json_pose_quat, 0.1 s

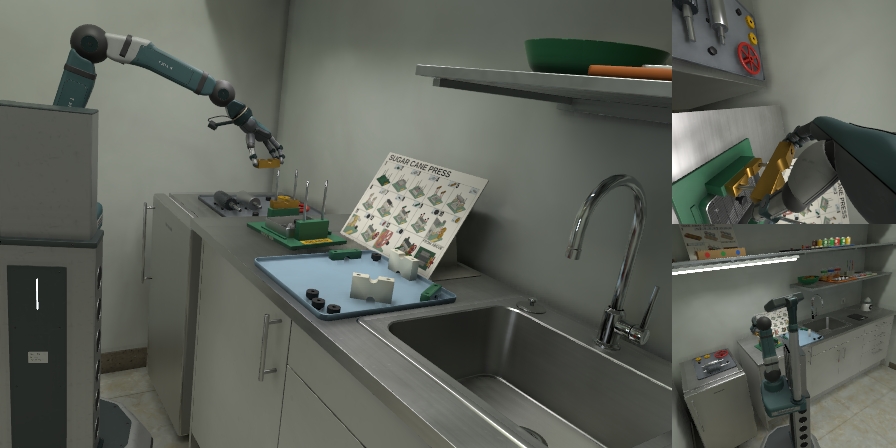R 98 -569 1111, -40 -33 -86, 63 -77 0, 86, tips 16 -4 124, 22 97 126, 5 98 125. Base. Camera -1563 -354 1371, 93 -26 -25, -23 -97 12
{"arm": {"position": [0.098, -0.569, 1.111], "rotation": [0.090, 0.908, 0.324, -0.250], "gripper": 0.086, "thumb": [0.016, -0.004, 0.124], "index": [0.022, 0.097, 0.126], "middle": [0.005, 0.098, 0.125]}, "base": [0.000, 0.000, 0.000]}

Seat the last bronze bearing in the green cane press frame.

{"arm": {"position": [0.059, -0.598, 1.133], "rotation": [0.083, 0.916, 0.296, -0.257], "gripper": 0.071, "thumb": [0.017, 0.042, 0.121], "index": [0.020, 0.066, 0.126], "middle": [0.004, 0.081, 0.124]}}
